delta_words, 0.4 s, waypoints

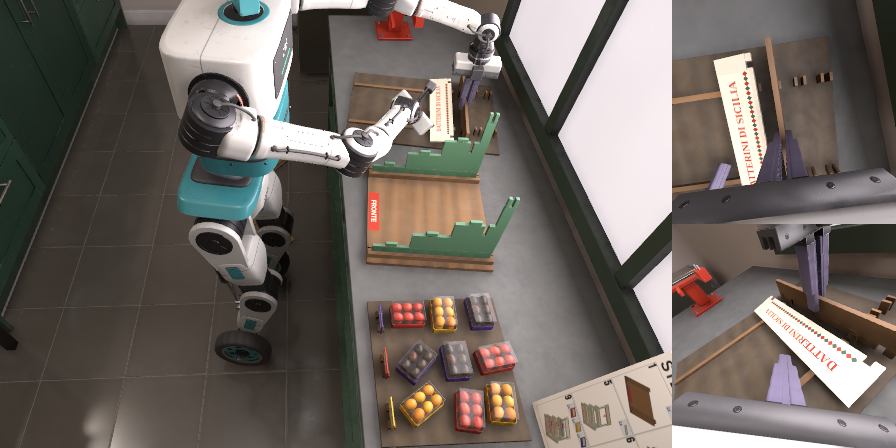R 299 970 1178, 35 64 68, 62 39 -68, 0. L 435 951 1215, 0 100 1, 99 0 -12, 7. Base. Camera 1816, 3 79 61, 100 -4 0

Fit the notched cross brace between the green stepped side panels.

R down 2 near 1 tipaway 0 L down 1 near 1 tipaway 0 open 13 B500500500
